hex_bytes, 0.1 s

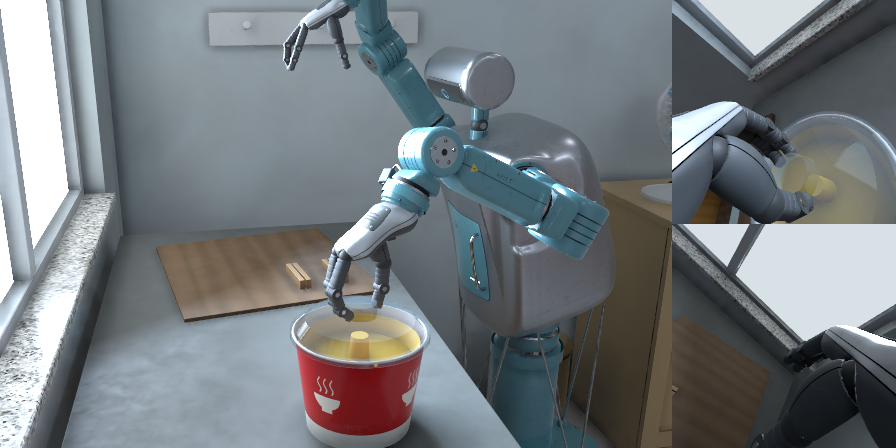R -36 145 1544, 0 100 0, -98 0 -20, 96, tips 15 -12 123, 21 106 124, 4 106 125. L 32 395 881, 0 100 -2, 80 1 61, 40, tips 15 -19 125, 24 -73 125, 7 -73 125. Base. Camera 574, 0 31 95, 100 0 0

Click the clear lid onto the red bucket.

8008008008008008000008008008008008008008008008008008008008008008009857FD8348007FF7E58028007E5800800800800
